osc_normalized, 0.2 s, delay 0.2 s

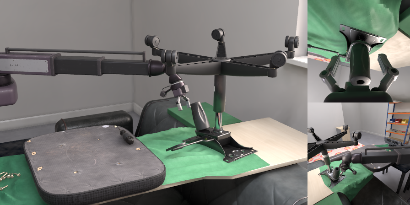R 807 -610 127, 14 -40 -90, 83 54 -11, 70. Camera -54 -2171 729, 39 87 -30, 91 -41 -1

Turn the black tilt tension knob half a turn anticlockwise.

[0.063, -0.092, -0.001, 0.000, 0.000, 0.000, -1.00]
